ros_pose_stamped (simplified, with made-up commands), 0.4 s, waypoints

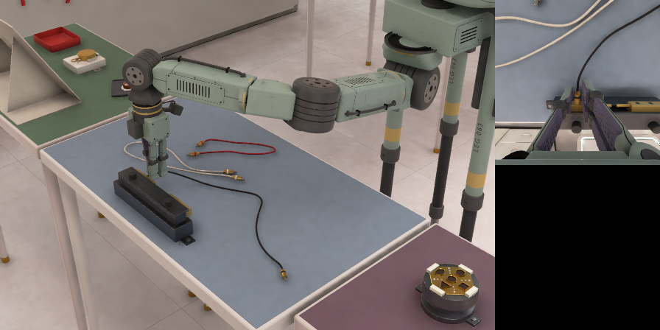R 787 -233 60, 0 0 -100, -7 100 0, 15. Base. Camera 1411 983 938, -49 -68 -54, -80 60 -2
pose: {position: {x: 0.7866, y: -0.2334, z: 0.0604}, orientation: {x: 0.033, y: -0.999, z: 0.000, w: 0.000}}
gripper: {position: 0.0154}
base: {forward: 0.0000, left: 0.0000, turn_left: 0.000}

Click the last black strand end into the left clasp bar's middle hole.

pose: {position: {x: 0.7770, y: -0.2308, z: 0.0834}, orientation: {x: 0.035, y: -0.999, z: 0.016, w: -0.033}}
base: {forward: 0.0003, left: 0.0000, turn_left: 0.000}
